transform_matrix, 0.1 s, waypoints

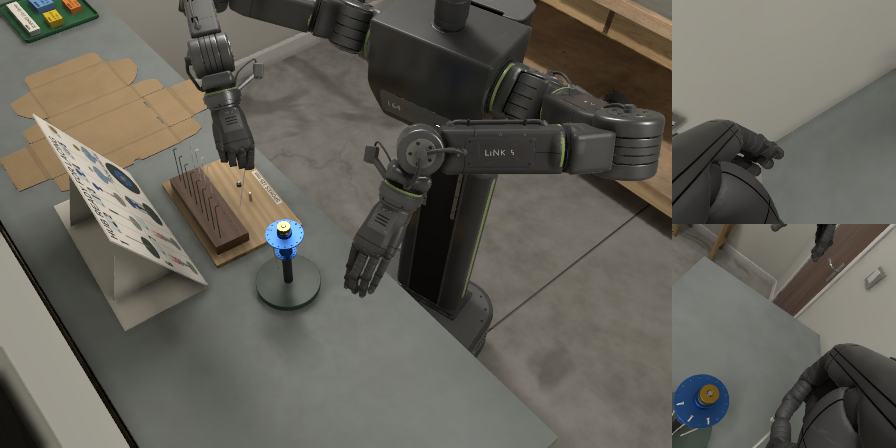R 483 -157 325, -1 -1 -100, 53 85 -1, 0, tips 14 33 90, 16 43 92, 6 38 53, -9 36 47, -18 35 43. L 546 159 347, 0 0 -100, -100 0 0, 81, tips 13 10 103, 18 -89 104, 3 -90 105, -11 -90 102, -24 -88 86. Base. Camera 1070 479 1155, -52 -39 -76, -60 80 0
right matrix: -0.849 0.529 -0.010 0.483 0.529 0.849 -0.008 -0.157 0.004 -0.012 -1.000 0.325; gripper: 0.000; thumb: 0.014 0.033 0.090; index: 0.016 0.043 0.092; middle: 0.006 0.038 0.053; ring: -0.009 0.036 0.047; little: -0.018 0.035 0.043
left matrix: 0.002 -1.000 -0.002 0.546 -1.000 -0.002 0.002 0.159 -0.002 0.002 -1.000 0.347; gripper: 0.081; thumb: 0.013 0.010 0.103; index: 0.018 -0.089 0.104; middle: 0.003 -0.090 0.105; ring: -0.011 -0.090 0.102; little: -0.024 -0.088 0.086
base: 0.000 0.000 0.000

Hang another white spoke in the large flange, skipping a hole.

right matrix: -0.820 0.573 0.000 0.502 0.573 0.820 -0.001 -0.103 0.000 -0.001 -1.000 0.325; thumb: 0.016 0.042 0.085; index: 0.018 0.034 0.086; middle: 0.005 0.038 0.054
left matrix: 0.001 -1.000 -0.002 0.546 -1.000 -0.001 0.001 0.159 -0.001 0.002 -1.000 0.347
